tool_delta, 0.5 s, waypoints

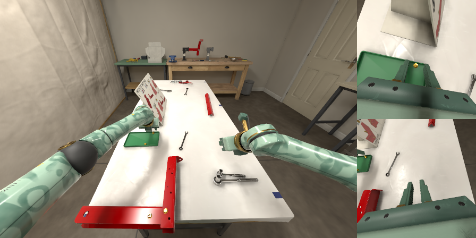R 201 385 368, -14 74 66, 98 -1 21, 18. L -166 480 578, -2 85 53, 100 -1 5, 38. Base. Head 0 35. Camera 533, 0 57 82, 100 0 0

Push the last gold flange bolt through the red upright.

R500500500 L501500507500500500476 B500500500
